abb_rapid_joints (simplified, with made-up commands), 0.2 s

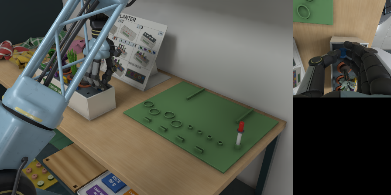R joints 27 45 53 95 -35 65 -118, 720 106 122, -11 2 -99, -89 44 10, 12, tips 0 -15 175, 30 13 177, 0 21 180, -30 16 177. Torso joints 503. Base. Camera -190 -374 662, 81 27 -51, 31 -95 0
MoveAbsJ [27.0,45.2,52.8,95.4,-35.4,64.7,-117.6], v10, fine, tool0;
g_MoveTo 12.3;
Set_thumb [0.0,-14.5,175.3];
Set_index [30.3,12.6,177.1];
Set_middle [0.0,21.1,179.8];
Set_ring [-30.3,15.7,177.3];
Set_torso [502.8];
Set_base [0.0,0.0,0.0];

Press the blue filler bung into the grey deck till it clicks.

MoveAbsJ [26.4,45.5,52.6,95.2,-35.6,64.7,-117.3], v20, fine, tool0;
g_MoveTo 0.0;
Set_thumb [0.0,-11.8,173.7];
Set_index [30.3,13.4,177.2];
Set_middle [0.0,13.3,177.6];
Set_ring [-30.3,16.4,177.5];
